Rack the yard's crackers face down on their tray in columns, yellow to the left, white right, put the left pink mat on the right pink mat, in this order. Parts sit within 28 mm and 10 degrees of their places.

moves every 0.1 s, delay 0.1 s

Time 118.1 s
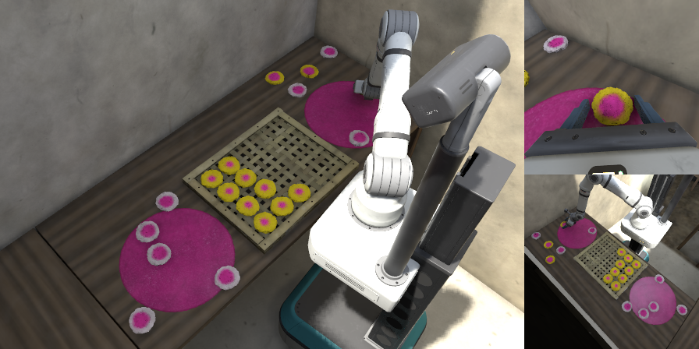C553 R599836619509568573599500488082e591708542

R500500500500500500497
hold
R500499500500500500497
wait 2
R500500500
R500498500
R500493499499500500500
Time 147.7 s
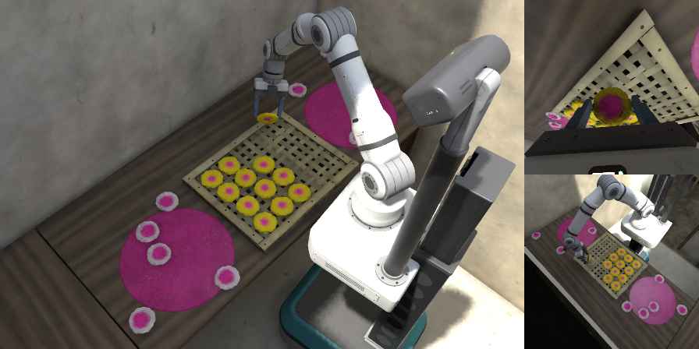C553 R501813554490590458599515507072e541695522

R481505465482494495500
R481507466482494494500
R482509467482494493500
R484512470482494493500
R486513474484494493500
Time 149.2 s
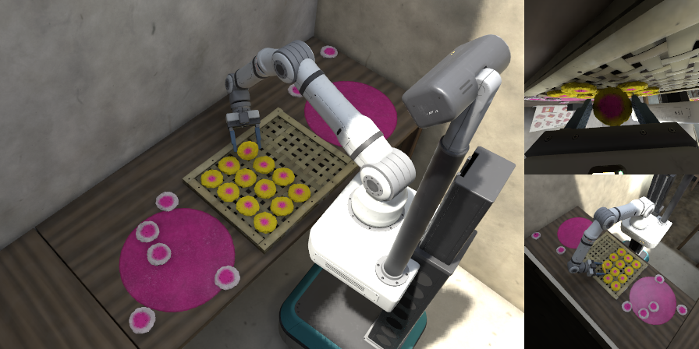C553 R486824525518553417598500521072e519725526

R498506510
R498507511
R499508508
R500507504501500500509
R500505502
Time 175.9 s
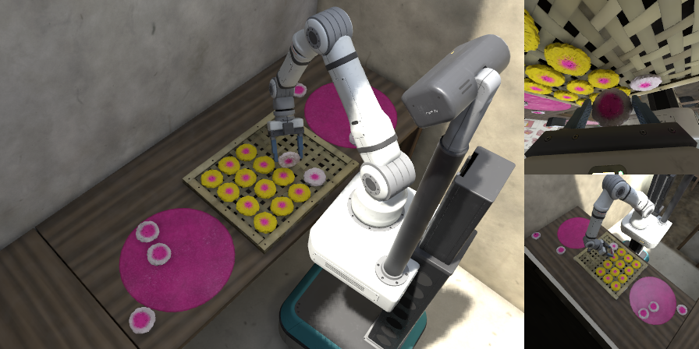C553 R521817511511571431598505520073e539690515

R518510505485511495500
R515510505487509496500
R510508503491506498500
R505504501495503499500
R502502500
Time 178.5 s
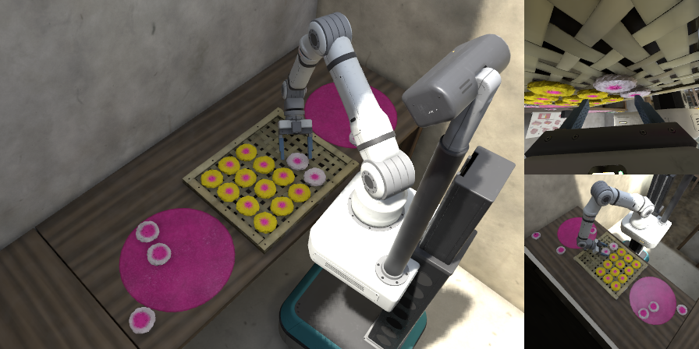C553 R526824517508562422599502511083e542702528

R475490481511486505500
R475493480511486505500
R475494479510485505500
R474495479510485506500
R473496479510486507500
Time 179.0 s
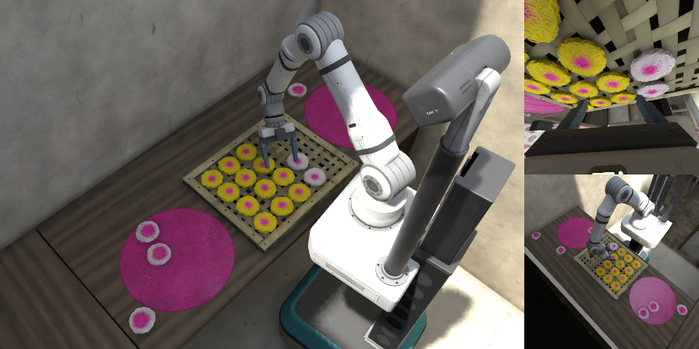C553 R513819507520578440592506538090e532690509

R473496479510486507500
R473497479509485508500
R473498479509485508500
R472498478508486509500
R471498477508486509500
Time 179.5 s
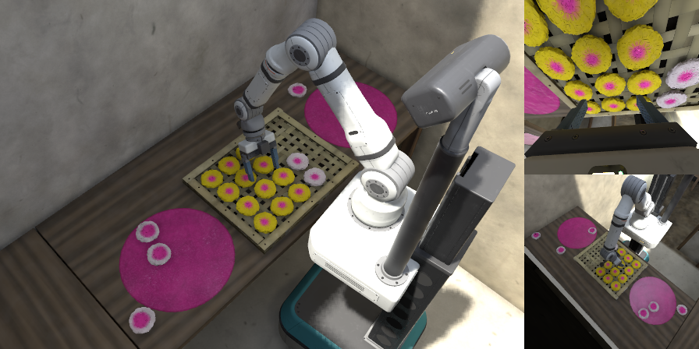C553 R499817495522590461577508563090e526684492

R471498477508486509500
R471498477508486510500
R470499476507487511500
R468499475507487511500
R467500475507486511500
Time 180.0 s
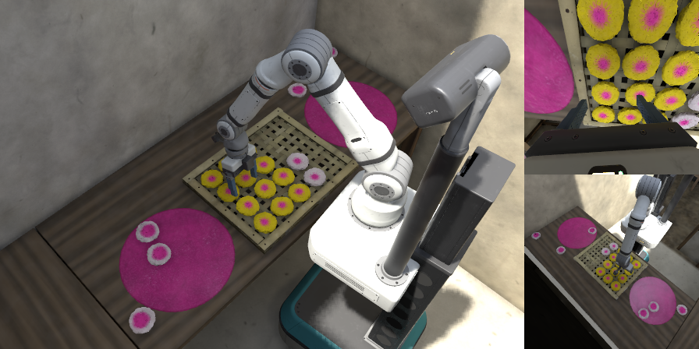C553 R485816484514597478559510580090e524680477

R467500474507486512500
R466500473506487513500
R465500472505488513500
R464501472505488513500
R463502471505487513500
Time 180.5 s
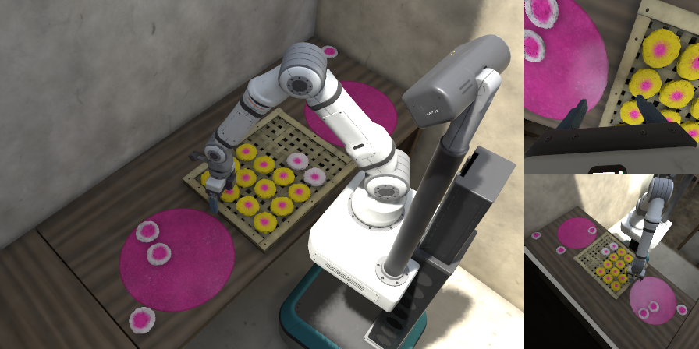C553 R466817468494600492533509594090e521680465

R461502470505488514500
R460503469504488515500
R459504468504488515500
R459504468504489515500
R458506467503489515500
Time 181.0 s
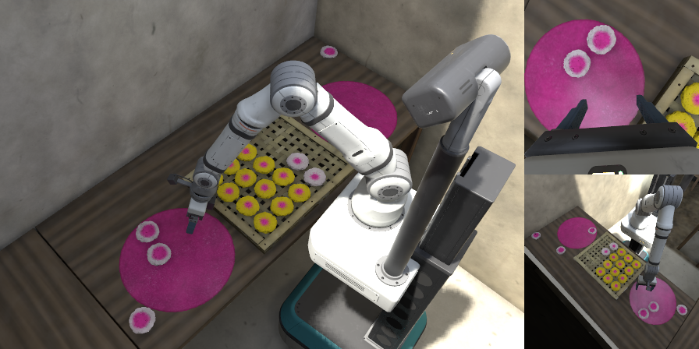C553 R445818451471596497508506599090e515684454

R459508467503490515500
R462509470502491514500
R467509474502493512500
R477507482501495509500
R487504490500497505500
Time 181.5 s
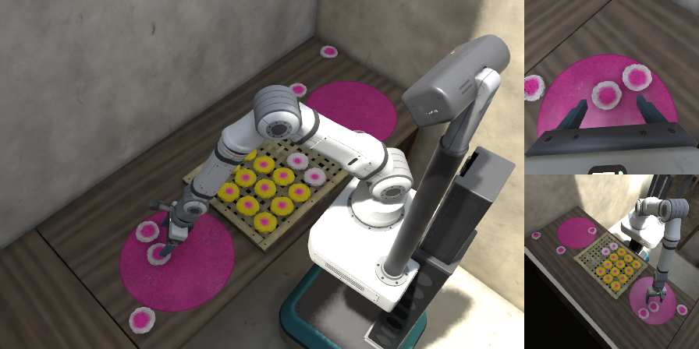C553 R427822436450586494491501600090e507694445

hold
R499500499500500501500
hold
hold
hold
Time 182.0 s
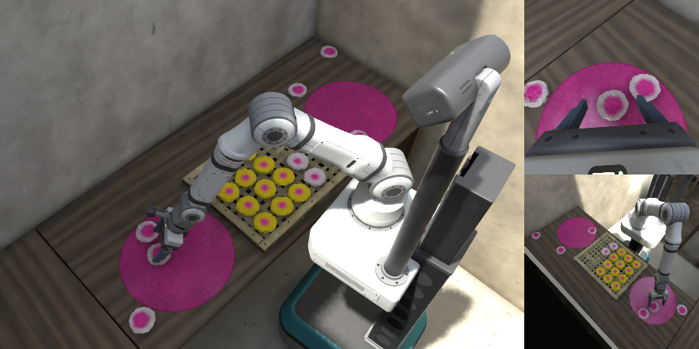C553 R421824432445583493487500599090e505696444

R499505500500500504500
R497511499500500508500
R496517499499500512500
R497519499498500514497
R499519500498500512500
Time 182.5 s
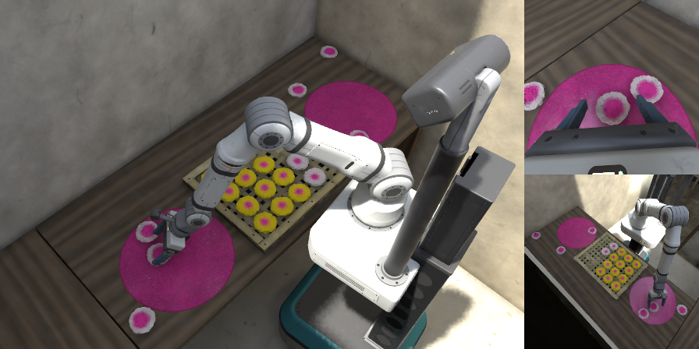C553 R421827432438578493487499599090e502700443

R499515500499500508500
R500511500
R501508500
hold
hold
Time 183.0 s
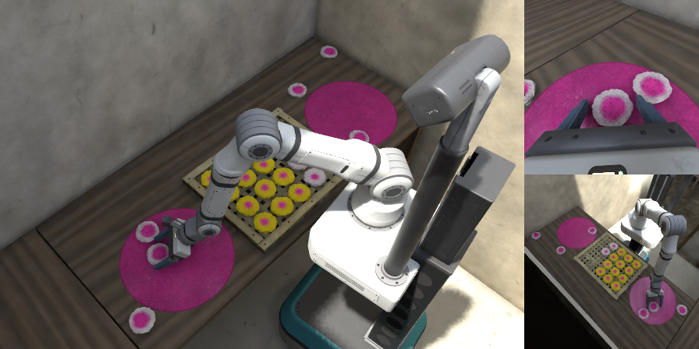C553 R420835432427568491487500599087e497708442

R500499500500500500497
hold
R500500500
R500500500500500500497
hold
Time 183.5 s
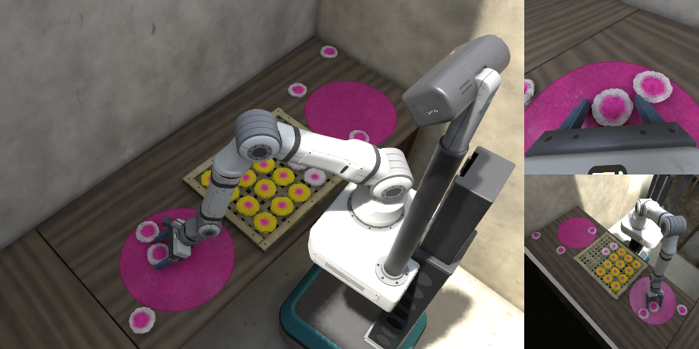C553 R420836432427568491487500599081e497708442

R500500500500500500497
hold
R500500500500500500497
hold
R500500500500500500497
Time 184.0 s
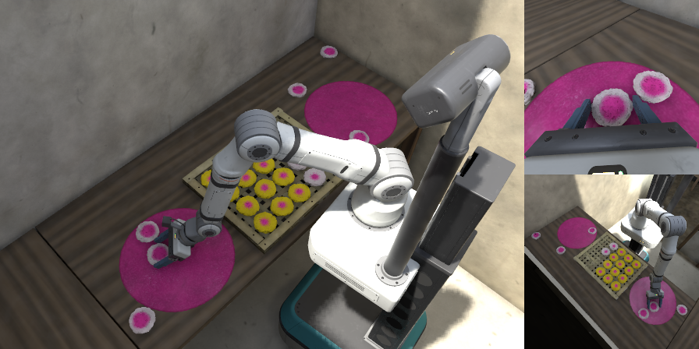C553 R420836432427568491487500599075e497708442

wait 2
R500499500
R500495500
R502490501499501499500
R506478505499503496500
R511468510498505493500
R519465519498507489500
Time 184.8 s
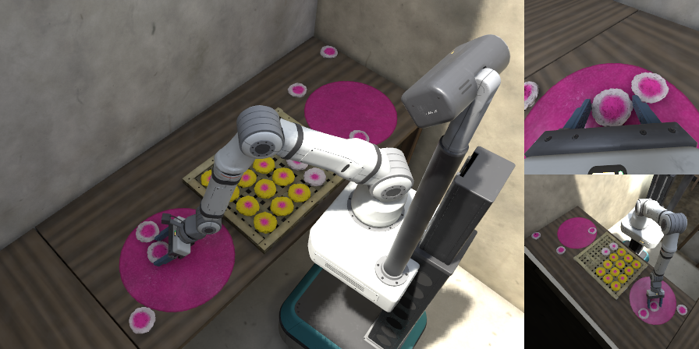C553 R421831433429570492489501599075e499704443

R528470528497509486500
R532477532497510485500
R534483534496511485500
R534488534496512485500
R534491534496512485500
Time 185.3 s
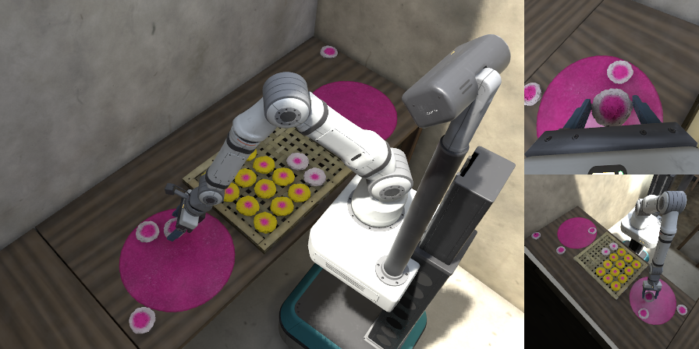C553 R433817445444583497504506600075e513686451

R533494532495512485500
R532496533495512485500
R532497533494512485500
R531497531494512486500
R530497529493513487500
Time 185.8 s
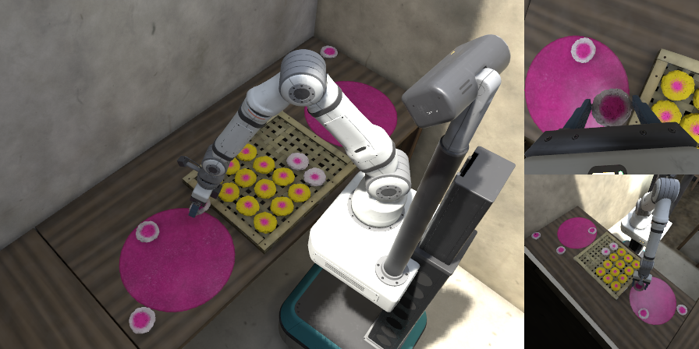C553 R452813464471596499530511595075e521679461

R529498529493513487500
R528499529493512487500
R527499528493512487500
R527500526492513488500
R527500526492513488500
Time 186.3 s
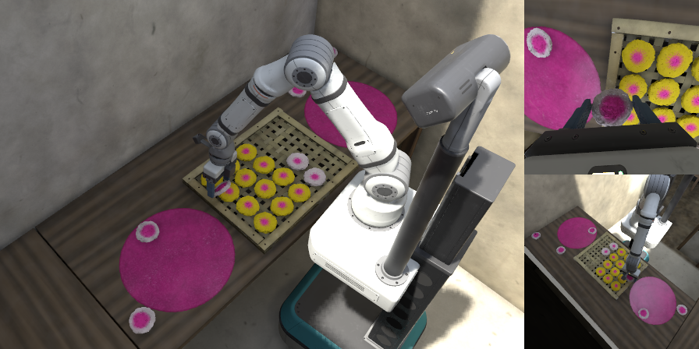C553 R467812480493599490554512583075e525678471

R526500526491513489500
R525501525491513489500
R525501524491513490500
R524501524490513490500
R524501524489513490500
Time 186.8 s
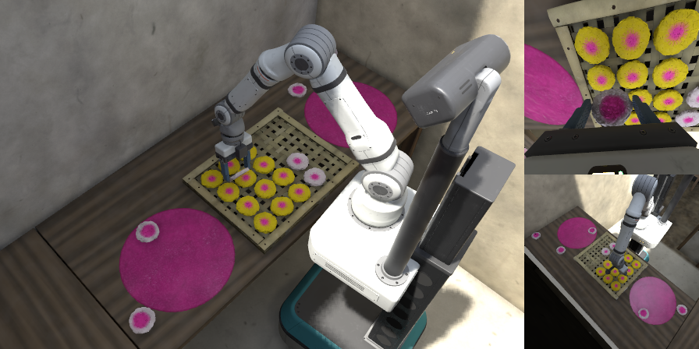C553 R480812493508596474575511566075e526680484

R524502524489513491500
R524503523489513491500
R523502523489512492500
R523503523488512492500
R523504523488513493500
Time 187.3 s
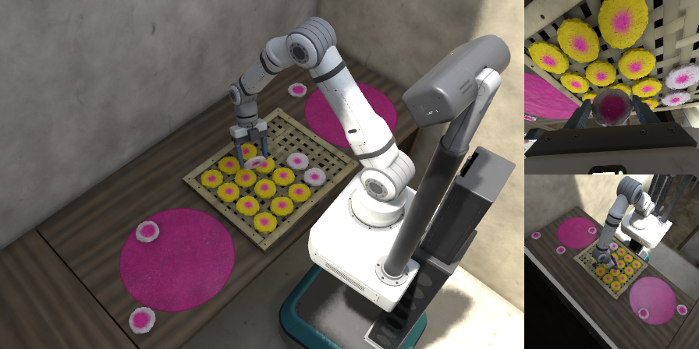C553 R493813506515587452590509544075e528687500

R523505523488513493500
R523505522487512494500
R522507522486512494500
R521508521486512495500
R520511520486511495500
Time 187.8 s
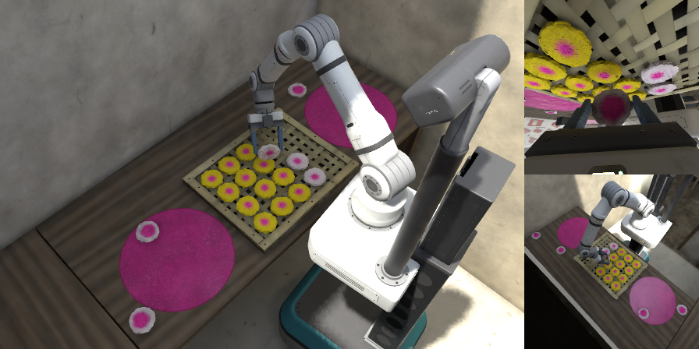C553 R505816519511571430598504520075e532698518

R518512518486510496500
R513510513489507497500
R508507507494504498500
R503503502
R501501500499500500500
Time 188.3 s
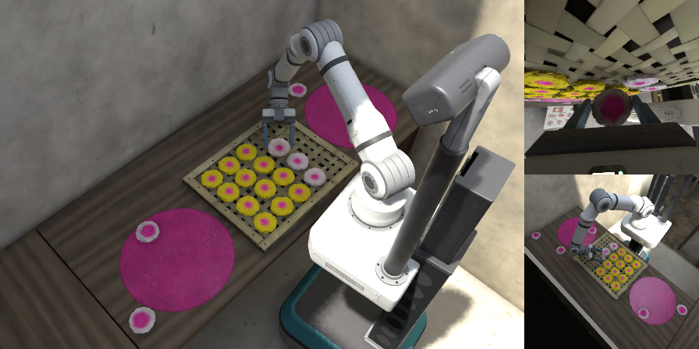C553 R512821527503554416600500504075e537711532

hold
hold
hold
R500506501
R499511502
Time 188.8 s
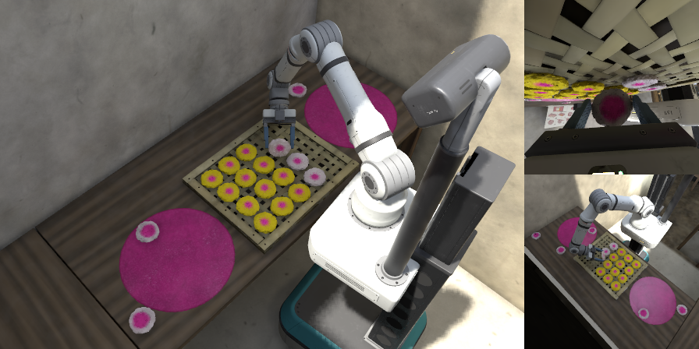C553 R513822527503553415600500504075e537712532

R499511506
R500508509
R501506510
R500506510
R499507508
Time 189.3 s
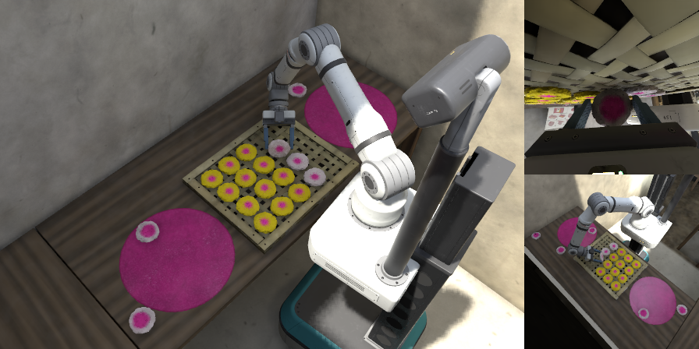C553 R513827530503553415600500504075e537717535

R499508505500500500509
R500507501
R500503499
hold
R500499500501500500500
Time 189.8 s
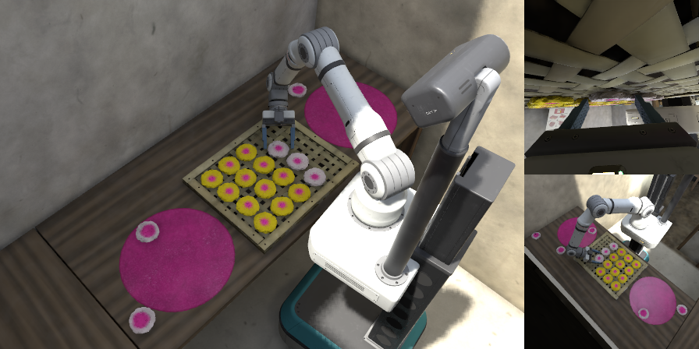C553 R513829533503553415600500504084e537721537

R500496499502500500500
R498491498504499501500
R492484493509496503500
R485480488513493505500
R478481483514490506500
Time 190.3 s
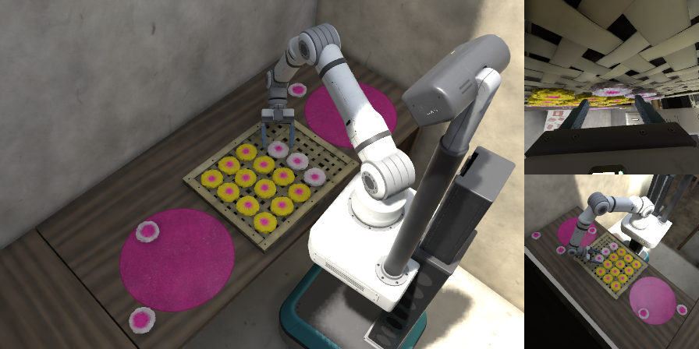C553 R512827532504557418600501505084e536714533

R475486480514488506506
R472491479514487506500
R471492478513487506500
R471494478512487507500
R471495478512487508500
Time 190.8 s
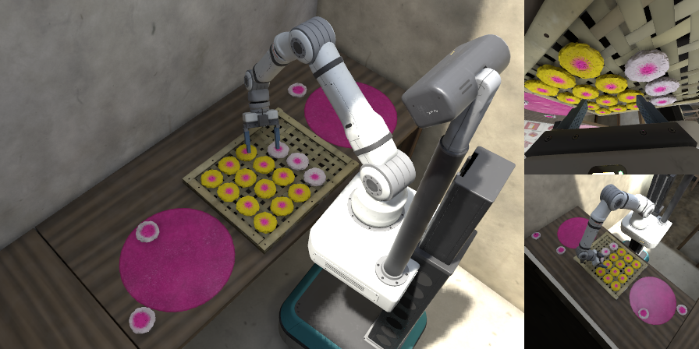C553 R498819521512578438595509529090e529698515

R471496477512487508500
R470496477511487508500
R470497477511488509500
R470498477511487509500
R470498477510487509500
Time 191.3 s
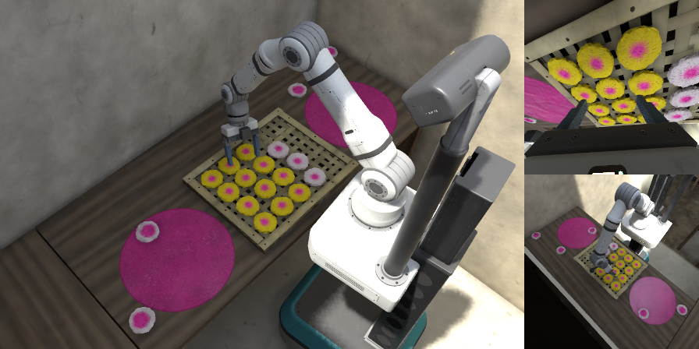C553 R482817509511591459584513553090e523690498

R469498477510487510500
R469499476510488511500
R468499475510487511500
R468500475509487511500
R467500476509488511500
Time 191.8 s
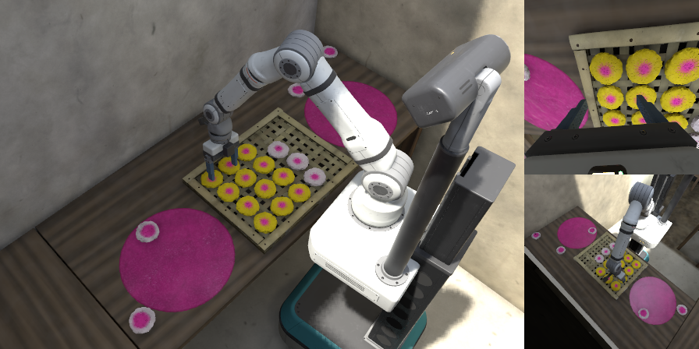C553 R466816496501598479565515574090e519686484

R467500475509488512500
R466500474508488512500
R466501474508488512500
R465501474508488513500
R464502472508488514500
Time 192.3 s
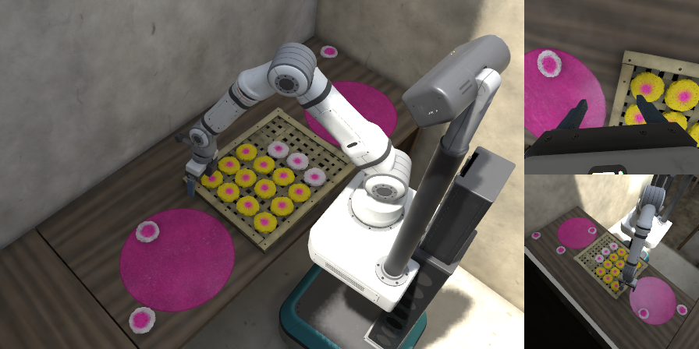C553 R450817483486599492546514588090e515686472

R463502472508488514500
R462503472508488513500
R462503471507489514500
R462505470507489515500
R462506471507489515500
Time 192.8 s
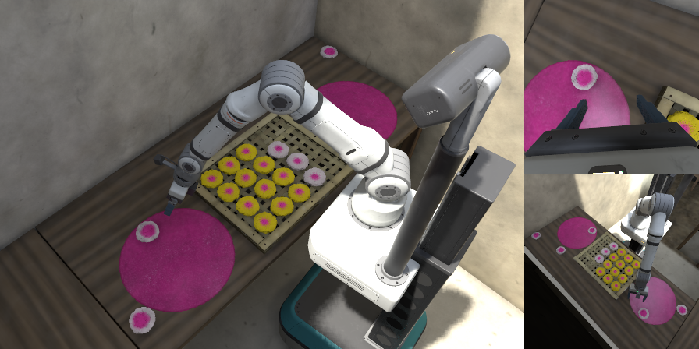C553 R428818466460592500520508598090e509690462

R463508472506490514500
R467508474505492513500
R476506481504494509500
R487503490502497505500
R495501496
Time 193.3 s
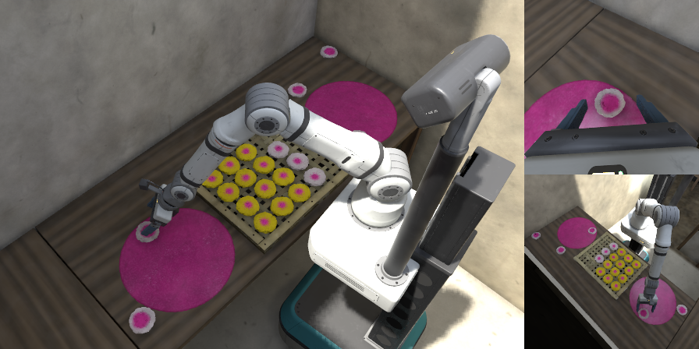C553 R411822453440580501502501600090e502699454

R498500499500500501500
hold
hold
hold
R499506500501500503500
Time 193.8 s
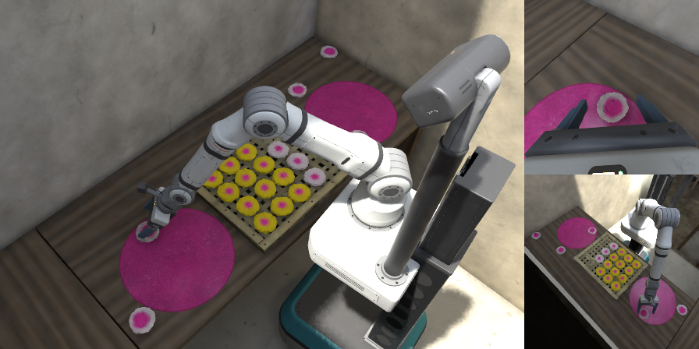C553 R409823452439579501501500600090e501700453

R498513500501500506500
R497520499501500508500
R497521499500500510497
R499520499500500509500
R500516500500500506500
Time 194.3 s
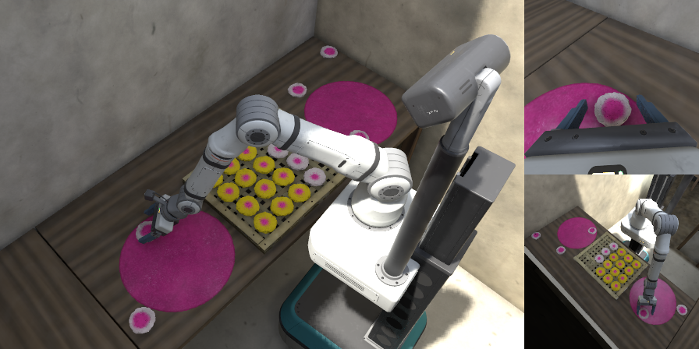C553 R408831451429570501502499600090e497706452

R500511500500500502497
R500508500
hold
hold
R500499500500500500497
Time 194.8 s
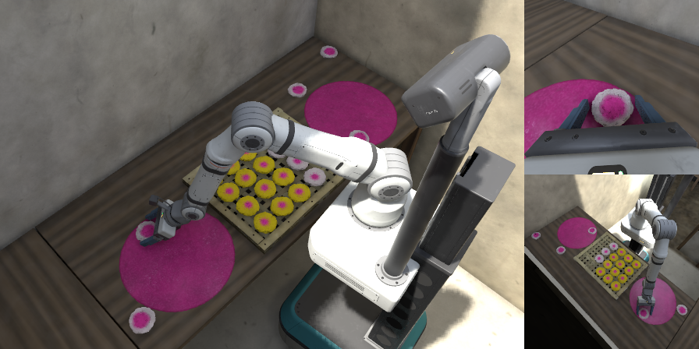C553 R408836451427568501502500600084e494712452

hold
R500500500500500500497
hold
R500500500500500500497
hold
R501499500
R501495500499500499500
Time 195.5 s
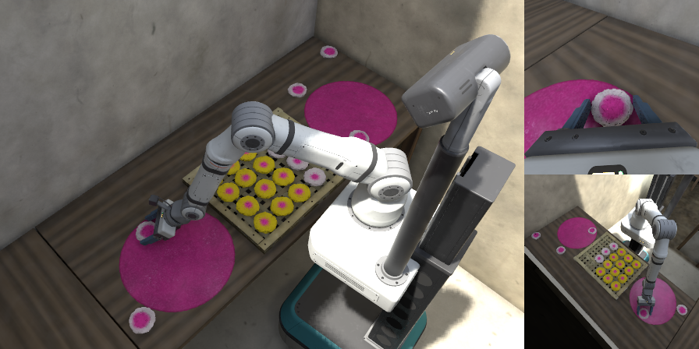C553 R408836451427568501502500600077e494712452

R501489501
R505476506498502496500
R512466511496505492500
R522464520495508488500
R529470527495509485500
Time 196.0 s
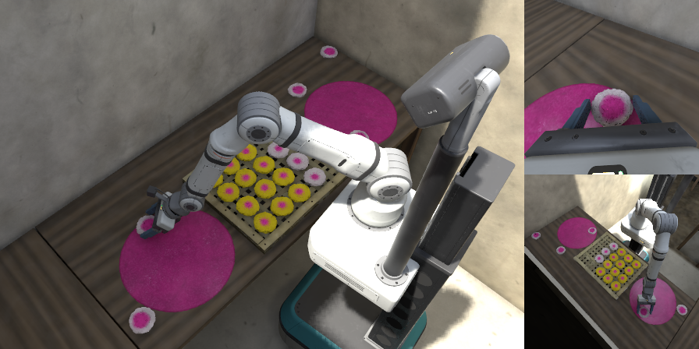C553 R411827454431573501505503600077e499703454

R533478531494510484500
R534484533493511484500
R535489533493511484500
R534492533493511484500
R534494533493511485500
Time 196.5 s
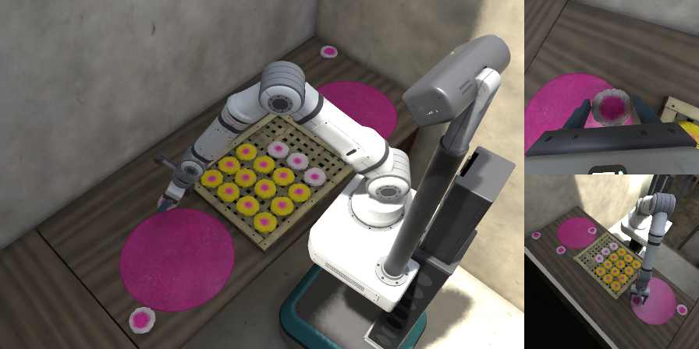C553 R427815470455589503525510596077e511688462

R533495532492512485500
R532496531492512485500
R531497530492511485500
R531498529491511486500
R531499529491512486500
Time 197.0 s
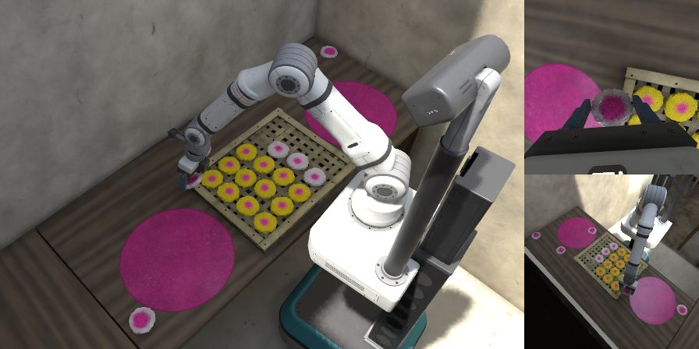C553 R444812487480598496547513587077e516685473

R530499529491512487500
R529499528490511487500
R529500528490511487500
R529501527490512487500
R528501527489512488500
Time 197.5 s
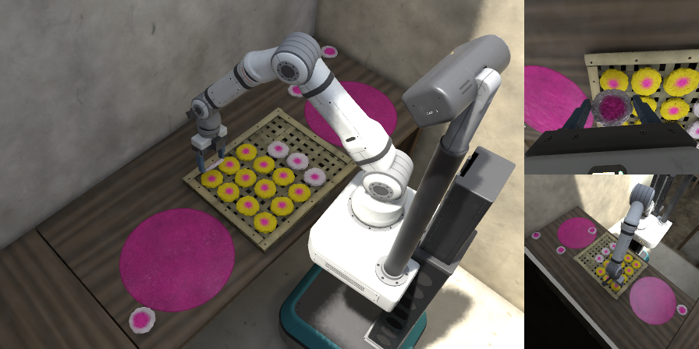C553 R460812502502598481568513573077e518687486

R528501527488511489500
R528502527488511489500
R528502526488512489500
R528502526488511489500
R528503527487511490500
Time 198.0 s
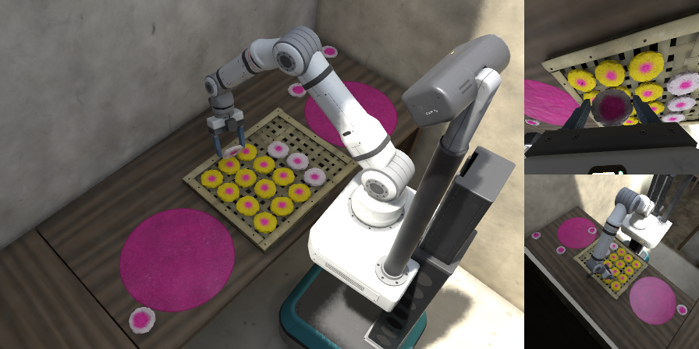C553 R473813515515591461583510556077e520695501

R527505526486511490500
R527506526486511491500
R527507526486510491500
R527509525485510492500
R525512524485509492500
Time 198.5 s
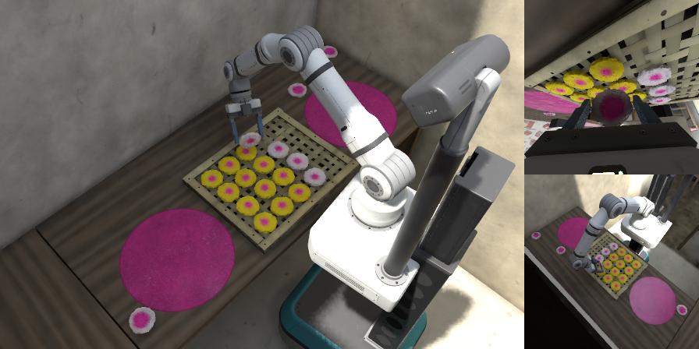C553 R489815531520573434594505533077e524708519

R522513521485508493500
R516511515489505495500
R509508508493503497500
R504504503
hold
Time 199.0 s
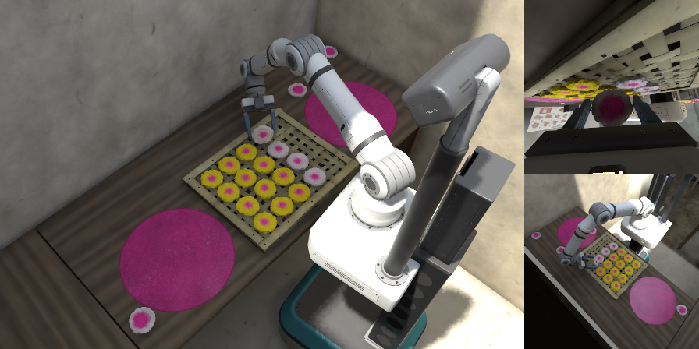C553 R498821540518555418598500521077e528725533

hold
hold
hold
R499506500
R498512501
R498512505
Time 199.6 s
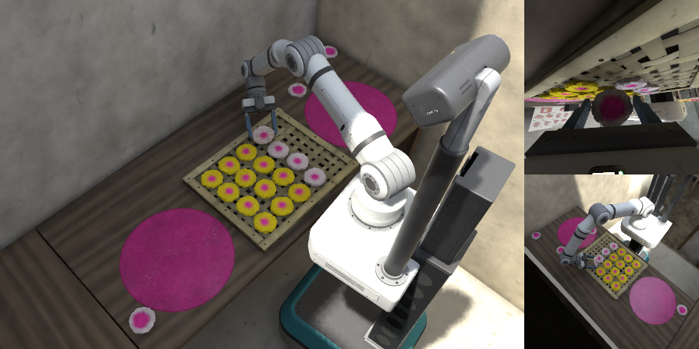C553 R499823541517553417598500521077e528727533

R498508509
R499506511
R498506510
R498507507
R499508504500500500509
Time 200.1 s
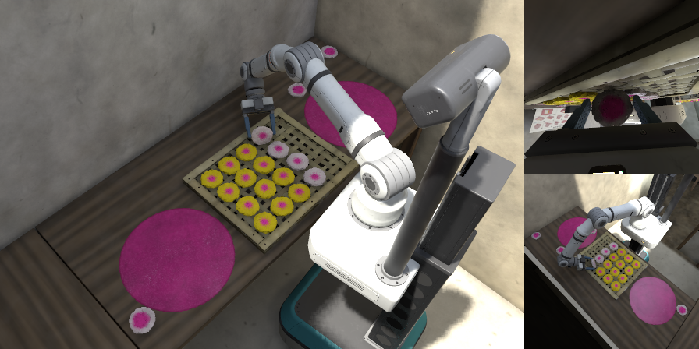C553 R497827545518553417598500521077e527734536

R500505502
hold
hold
R500498500
R500495499501500500500
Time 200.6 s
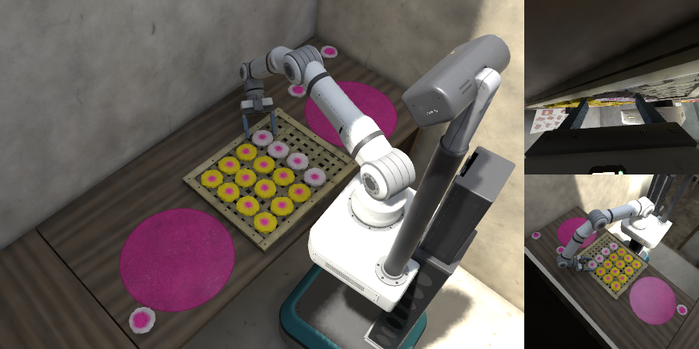C553 R497830546518553417598500521086e527737536

R499491496503499501500
R494484486507496503500
R487480475509494504500
R481481463510491504500
R479486456511488505504
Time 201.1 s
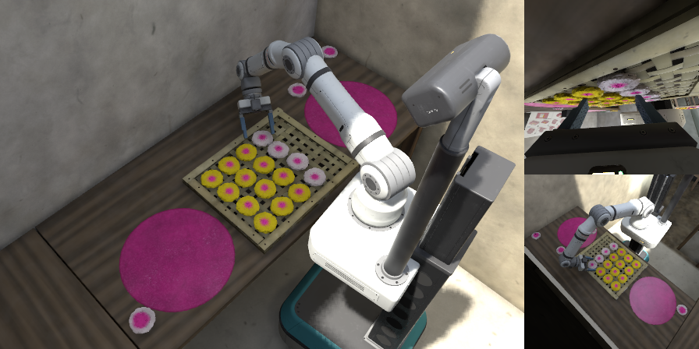C553 R495823541519561423597502526086e525724531

R477490453511486505500
R477492453510486506500
R477494453509486507500
R477495454509485508500
R477496454509485508500
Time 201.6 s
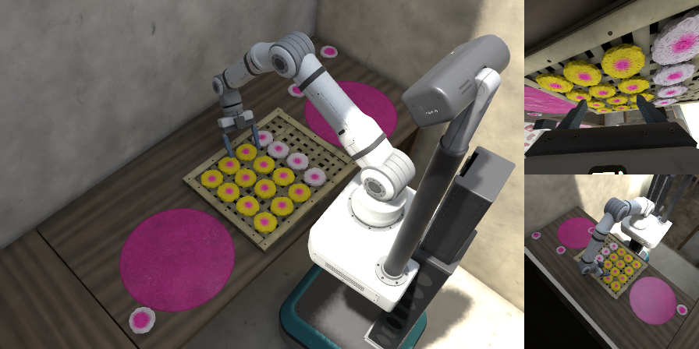C553 R483818516529576442587505549090e517705509

R478497455509485509500
R479497457509485509500
R479497457508486510500
R478498457508486511500
R479499458507486511500
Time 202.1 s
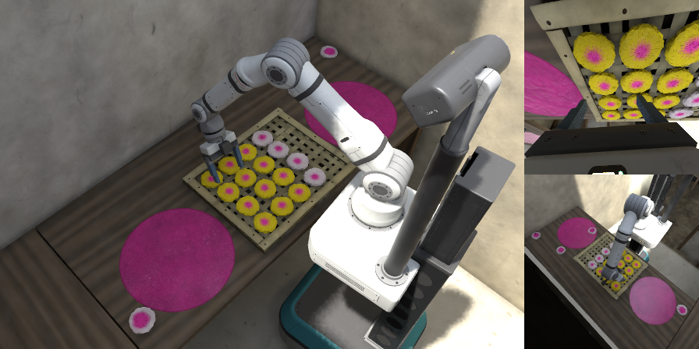C553 R472817492528589464569508572090e512694488

R480499458506485511500
R479499458506485511500
R479499458506486512500
R479499457505486513500
R479499457505486513500
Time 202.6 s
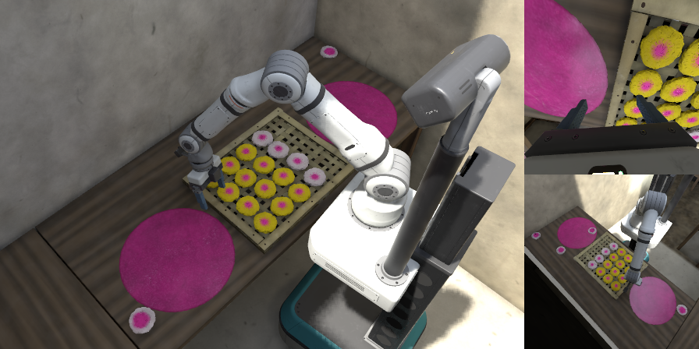C553 R461816469516597481545510589090e512688469

R479500457504486513500
R478500456503486513500
R478500456503487514500
R478501455503487514500
R477501454503487514500
